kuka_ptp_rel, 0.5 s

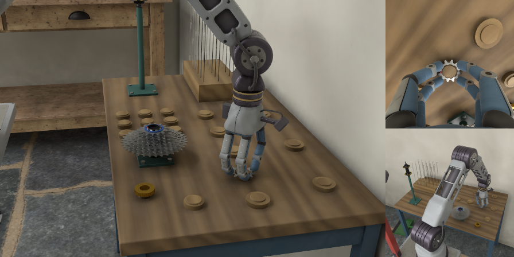R joints 11 46 95 0 39 125, 899 -113 25, 0 0 -100, -71 -70 0, 26, tips 19 -20 146, 18 22 147, -18 22 147, -18 -22 147. Torso joints 320. Base. Camera 599 -937 519, 20 88 -42, 98 -22 1

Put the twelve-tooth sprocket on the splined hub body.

PTP_REL {A1 -0.31, A2 -2.56, A3 1.45, A4 -0.05, A5 1.07, A6 -5.64}
GRIP(11.5)
